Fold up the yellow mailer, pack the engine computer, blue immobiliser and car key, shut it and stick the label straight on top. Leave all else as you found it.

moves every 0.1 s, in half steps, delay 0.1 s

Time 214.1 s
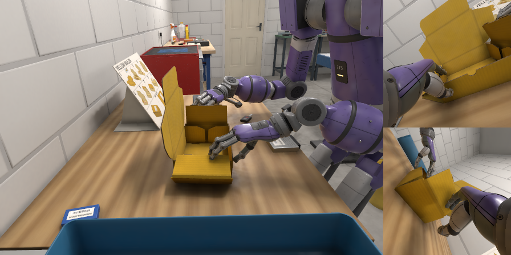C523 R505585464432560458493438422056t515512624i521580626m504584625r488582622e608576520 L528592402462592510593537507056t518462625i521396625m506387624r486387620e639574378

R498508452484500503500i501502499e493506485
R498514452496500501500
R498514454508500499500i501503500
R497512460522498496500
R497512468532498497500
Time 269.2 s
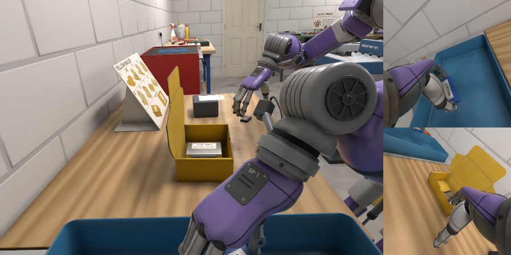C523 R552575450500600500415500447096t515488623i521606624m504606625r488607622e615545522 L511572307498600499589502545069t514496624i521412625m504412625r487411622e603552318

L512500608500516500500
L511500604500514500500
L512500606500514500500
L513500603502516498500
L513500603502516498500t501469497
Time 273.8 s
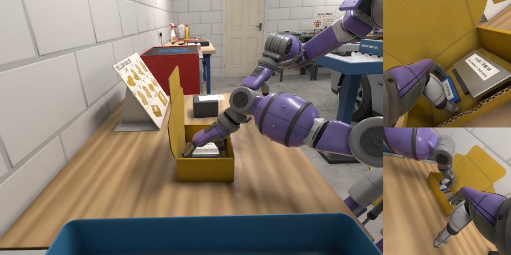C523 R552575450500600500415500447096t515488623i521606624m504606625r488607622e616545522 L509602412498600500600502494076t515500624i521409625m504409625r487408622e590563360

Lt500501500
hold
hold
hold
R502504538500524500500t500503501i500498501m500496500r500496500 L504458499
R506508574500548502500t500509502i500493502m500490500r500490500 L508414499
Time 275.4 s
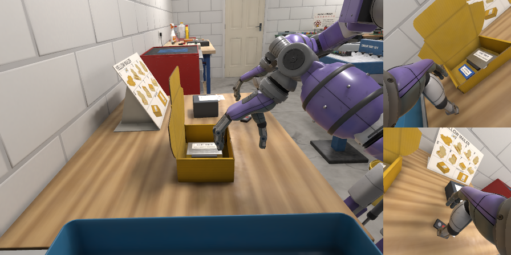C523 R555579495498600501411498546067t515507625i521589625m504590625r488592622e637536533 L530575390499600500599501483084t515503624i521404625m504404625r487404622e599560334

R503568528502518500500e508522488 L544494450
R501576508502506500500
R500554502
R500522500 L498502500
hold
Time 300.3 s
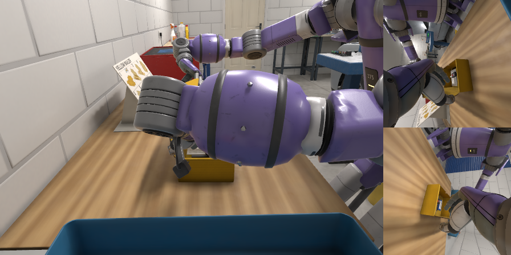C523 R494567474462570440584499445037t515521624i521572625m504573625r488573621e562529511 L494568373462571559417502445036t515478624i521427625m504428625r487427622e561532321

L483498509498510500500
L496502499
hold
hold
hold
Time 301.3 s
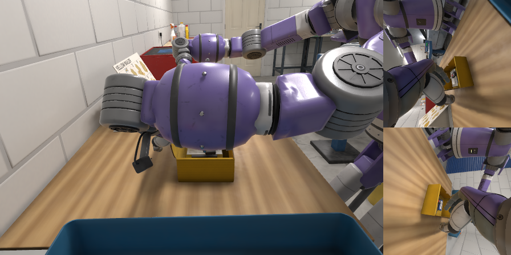C523 R494567474461571441583499445037t515521624i521572625m504573625r488573621e562529511 L489567375468571563411501454036t515478624i521427625m504428625r487427622e552529332

Le501520518
Le501520520
Le501518518
hold
hold
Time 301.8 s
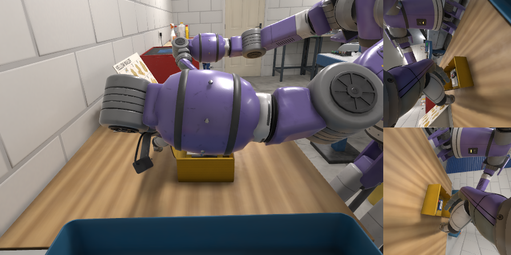C523 R494567474461571441583500445037t515521624i521572625m504573625r488573621e562529512 L489567375468571563411501455036t515478624i521427625m504428625r487427622e552534336

hold
hold
Re498514490
Re499524482
Re499526480
Re497524480
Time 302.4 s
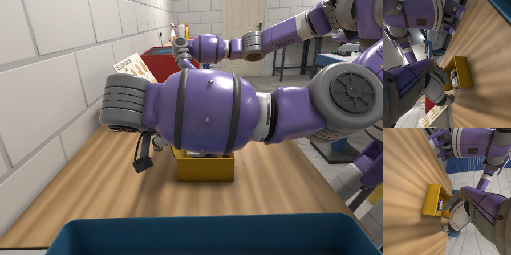C523 R494567474461571441583499445037t515521624i521572625m504573625r488573621e562531510 L489567375468571563411501455036t515478624i521427625m504428625r487427622e552534336

Re496522478
Re496520476
hold
hold
hold
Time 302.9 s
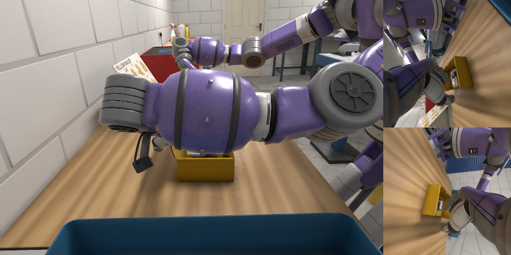C523 R494567474461571441583499445037t515521624i521572625m504573625r488573621e561536505 L489567375468571563411501455036t515478624i521427625m504428625r487427622e552534336

R498500486500500498500t500501500i500499500r500499500 L500500514t500499500i500501500m500501500r500501500
R497500470t500505500i500495500m500496500r500495500 L501500528500500498500t500495500i500505500m500504500r500505500
R496500462500500498500e495502493 L500500535m500504500r500505500
R496500464500500498500t500504500i500495500m500496500r500495500 L500500535499500496500t500496500i500505500m500504500r500505500
R496500464500500498500t500503500i500495500m500496500r500495500 L500500535t500497500i500505500m500504500r500505500
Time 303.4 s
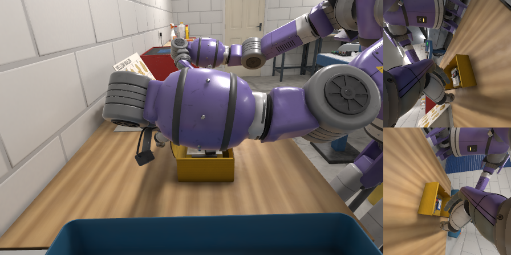C523 R493567468462571441583498445028t515525624i521568625m504569625r488568621e560537504 L489567381469571563411502455028t515474624i521432625m504431625r487432622e551535338

R496500466t500503500i500495500r500495500 L499500533500500498500t500497500i500505500m500504500r500505500
R496500478500500498500t500503500i500495500m500496500r500495500 L499500520t500496500i500505500m500504500r500505500
R499500492t500504500i500495500m500496500r500495500 L499500508t500496500i500505500m500504500r500505500
Rt500504500i500495500m500496500r500495500 Lt500496500i500505500m500504500r500505500
Rt500504500i500495500m500496500r500495500 Lt500496500i500505500m500505500r500506500
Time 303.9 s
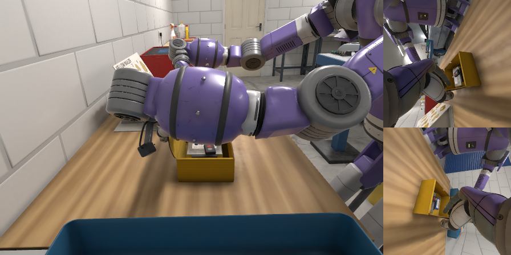C523 R493567463464572441583497445017t515530624i521560625m504563625r488560622e559538501 L489567386470572563411503455016t515469624i521440625m504438625r487439622e551536341

Rt500504500i500495500m500496501r500495500 Lt500501500i500505500m500505500r500500499
Rt500499500i500495500m500496501r500500499 Li500505500m500505500r500499499
Ri500494500m500495500r500501499 Li500506500m500505500
Rm500494500 Lm500505500
Rm500494500 Lm500505500
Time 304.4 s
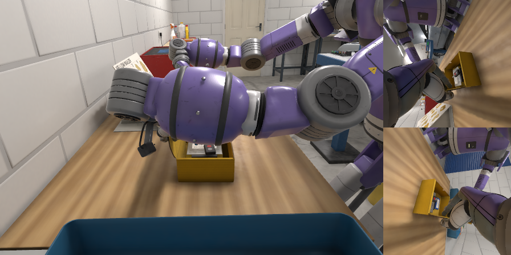C523 R493567463463572441583497445009t515531624i521552626m504556625r488559621e559538501 L489567386470572563411503455009t515470624i521447626m504445625r487440621e551536341

Rt500502500m500499500 Lt500490498i500505498m500502499r500501500
Rt502519494i499488495m500496497r500498500 Lt502474491i499513494m500505496r501503499
Rt504535485i498479490m501491494r500496499 Lt505462482i498519489m501510493r501505498
Rt506542476i497475485m501486491r501494498 Lt505464481i498521488m501514492
Rt506540477m501486492 Lt505464481i498523487m501515492r500503499
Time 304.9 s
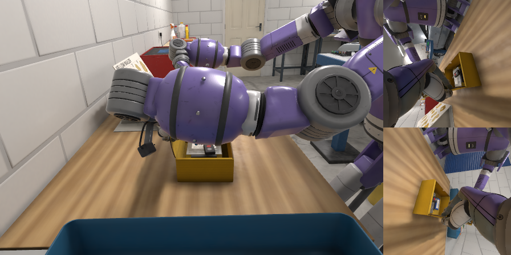C523 R493567463464572441583497445001t515535623i521548625m504554625r487557621e559538501 L489567386470572563411503455000t515464623i521452624m504446625r488443620e551536341

Ri497473484m500486493r501495498 L498500500500500500500t505463480i497524487
Rm499488494 Lt507462478i497525485r500503499
Rt506539477 Lt507461477
hold
R504500497502506500500 L502500502500494500500m504514492
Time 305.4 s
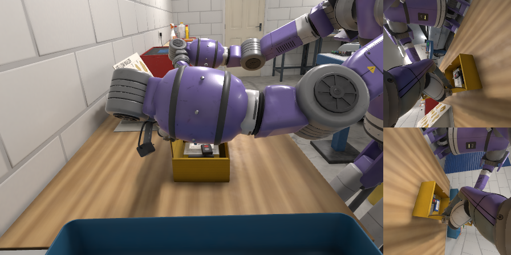C523 R493567463464572440584497445000t515536623i521547625m508551624r488555620e559537501 L489567386471572563411503455000t514463623i521452624m502447625r488445620e550535341

R511500492502518498500 L511498506500480498500
R520498487502526498500 L522498512499472496500
R525498482500528498500t507540477r500497499 L527498516500472498500
R525498478500524500500 L526498520500476502500
R522500474500522502500 L524500522500478502500i497526484r500500501
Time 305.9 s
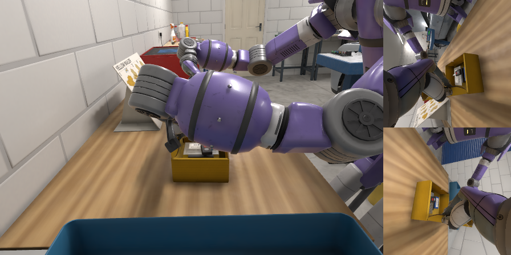C523 R496567461456573448574496433000t516537623i521547625m508550623r488554620e567544506 L492567388462573557419504441000t516463623i521452625m501449624r488446619e558543336

R519500470501522504500 L523500527500478502500t505463479i497527484m503511494r500501500
R517500467499520504500 L519500527501480504500
R513502467499520504500t505538478i496471483r500499500 L515502530501480504500t503464479i497529482r501502500
R509502466501520504500 L511502531503480504500
R506502464501520504500 L510502533503480504500
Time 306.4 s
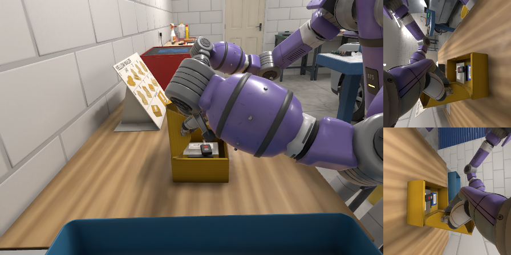C523 R501567454443572460557499418000t518537623i521549625m508548623r488551619e578551509 L497567394449572546434501425000t518461622i521449626m502452623r488449619e567550331

R502504461499520504500i496470482m497493496r500499500 L504502536501480504500t501465480i497531481m502506496r500502500
R504508465497516509500 L505508532501482508500
R514516473499508520500m499498499r500499500 L515516520502492522500
R524524484499500531500t501539477m500502501r500499500 L526524512503500532500t498464480i497532480m501503498r500502499
R529530489500496536500 L530528509504504536500
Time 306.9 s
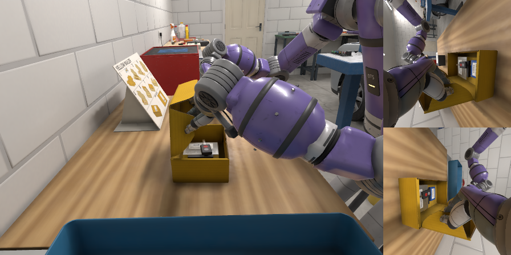C523 R502568449430565471543506410000t521537623i521549625m504545622r488550619e585556510 L500568399434565537447494415000t520461622i521449626m503454622r488451619e575556330

R527532489500496536500 L530530507504504536500
R527534489500494535500t499538478m501494496r500499500 L528534508502506536500
R525536490499494533500 L526536508502506534500t497464479i497533480m501502498
R523538490501496532500 L523538506501504532500
R521540490501496530500t499539478m499496497r500498500 L521538507501504530500
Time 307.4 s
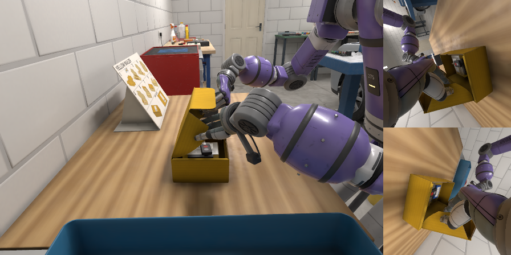C523 R509574449413540471539520410000t520536623i521549625m506545621r488549619e603562511 L506574398417540538451480415000t520462622i521448626m504454622r488452619e593563326

R517536495500496524500 L517536503502504526500t496465480m500502499
R514532500499498518500 L512532502503502520500
R510530500498500514500t499539478r500498499 L510528498503500516500
R509526503496502513500 L507524495504500512500
R507522505496502511500 L505522493504498510500
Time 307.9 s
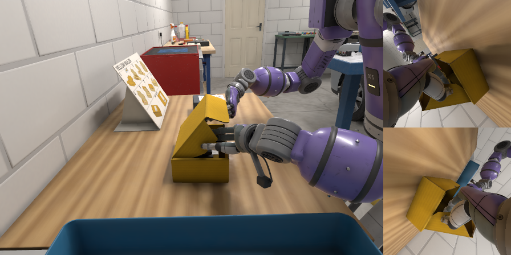C523 R512580449406521473532527409000t518537623i521549625m504546621r488546619e617565509 L510580397410521537458473413000t518461622i521448626m504452623r488452619e606566326

R505520507497502507500t499538479m501494497 L503518493503498508500
R505516507 L502514498t498466481i497534479
hold
L500508500498500498500
Rt499536480i496468481m500492495
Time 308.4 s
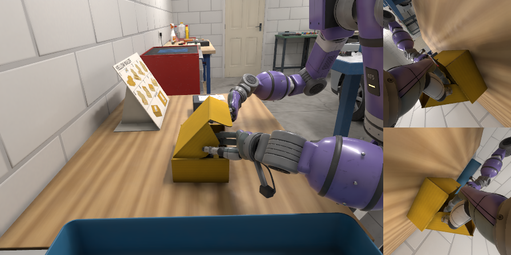C523 R513581450404515475528527408000t517538623i521550626m505548622r488546619e621567506 L510582396408515536461474412000t516461622i521448626m504451623r488452619e610567327

hold
Lt498479491i498522489m500503499
Lt499496499i500504499m500501500
L502508498t500501500i500499500m500499500r500499500
Lt500501500i500499500m500498500r500498500
L510506498t500501499i499500499m500498499r500497500
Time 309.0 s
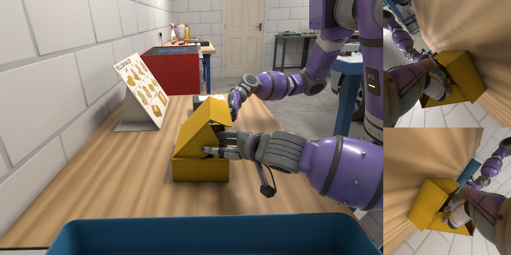C523 R513581450404515475528527408000t517538623i521550626m507547622r488546619e621567506 L510582396408515536461474412000t516462623i521446627m504450624r488452619e611567327

L530502495t500501499i500496500m500497499r500497500
L549500492t500507500i500490499m500490501r499490501
R501510506 L557498488t499513502i500482498m500485502r499486502
L552494485499496494500t499517502i500479498m500483502r500481502
L538486475500488476500t499518501i500482499m500482501r500481502
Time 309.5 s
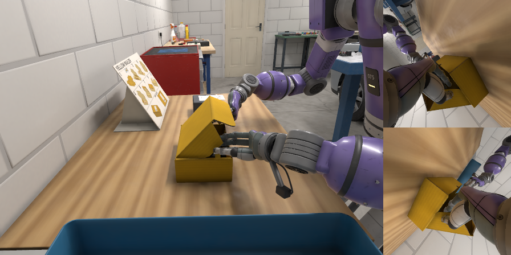C523 R513581450404515475529527408000t517538623i521550626m507547622r488545619e621567507 L518582395408516536461473412012t516468623i521440627m504442624r488444619e618565323

L526480463500480462500t500518500i500486500m500481500r500480501e518482477
L519476454498474452500t500518500i500487500m500481500r500481500e505488483
Rt498535481m498491495 L514472451499470447500t500518500i500485500m500482500r500481500e492492487
L505470455501468447500t500514500i500487500m500486500r500486500e474494488
L494470463504466449500t500507500r500491500e454498493
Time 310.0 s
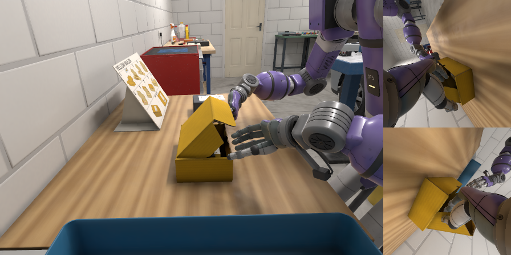C523 R513581450404515475529527408000t517538623i521550626m506547622r488545619e621567507 L527577384414547519470484406076t515500624i521409626m504409626r488409622e622561318

L479466471506464450500t500501500e433502501
L466462479509460454500e415504510
L452462490511458456500e402504518
L444460495513456457500e393500526
L439460498513456459500e392494532
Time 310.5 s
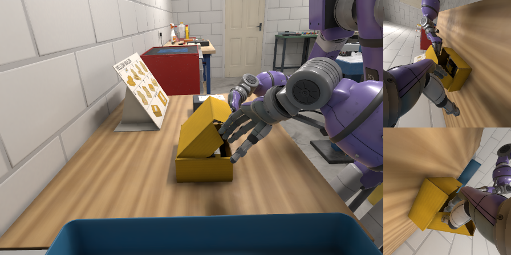C523 R513582450404515475529527408000t517538623i521550626m504547622r488545619e621567507 L522569376438579498499496400090t515506624i521401626m504401625r487400622e604561319

L441460500513456459500
L444460503514454461500
L450462514515452467500
L466466538516452477500
Rt497535481m501491494 L480468562520448487500
